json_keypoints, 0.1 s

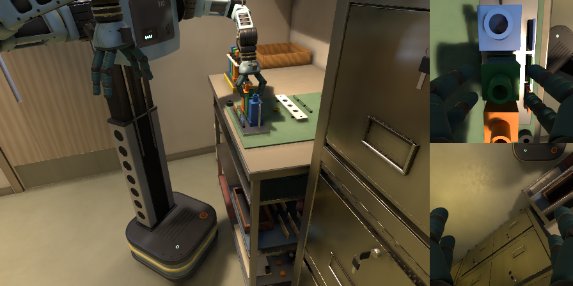R 303 -329 1209, 0 0 -100, 0 100 0, 112, tips 19 -66 131, 19 66 131, -19 66 131, -19 -66 131. L 377 230 992, 15 -15 -98, -78 -63 -2, 56, tips 19 36 131, 19 -37 131, -19 -36 131, -19 35 130. Base. Camera 822 -736 1402, -47 71 -52, 85 52 -6
{"right": {"points": [303.3, -328.9, 1329.1, 303.0, -394.8, 1209.1, 303.0, -263.1, 1209.1], "thumb": [18.6, -65.8, 131.2], "index": [18.6, 65.7, 131.2], "middle": [-18.6, 65.7, 131.2], "ring": [-18.6, -65.7, 131.2]}, "left": {"points": [359.8, 248.2, 1109.4, 347.9, 205.9, 991.4, 407.0, 254.1, 992.8], "thumb": [18.8, 35.6, 130.5], "index": [18.6, -36.9, 130.8], "middle": [-18.6, -36.0, 131.0], "ring": [-18.6, 35.2, 130.4]}, "base": [0.0, 0.0, 0.000]}

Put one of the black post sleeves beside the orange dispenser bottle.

{"right": {"points": [303.1, -328.9, 1329.1, 302.9, -394.8, 1209.2, 303.0, -263.1, 1209.1]}, "left": {"points": [360.1, 248.1, 1161.1, 348.0, 206.1, 1043.0, 406.9, 254.1, 1044.4], "thumb": [18.8, 36.6, 130.5], "index": [18.6, -35.8, 130.8], "ring": [-18.6, 36.3, 130.4]}, "base": [0.1, 0.0, 0.000]}
